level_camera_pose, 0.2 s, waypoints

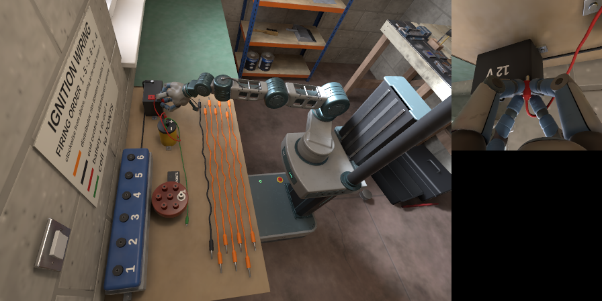R -187 783 774, -72 65 24, -65 -54 -53, 18, tips 0 -17 159, 19 0 158, 0 20 157, -20 0 157. Base. Camera 1715, 11 83 55, 99 -14 0
R453696443428565524435446447018t500500500i500500500m500500500r500500500 B500500500

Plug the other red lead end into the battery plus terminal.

R452696443427564523435446447000t500511498i495500500m500495500r504500500
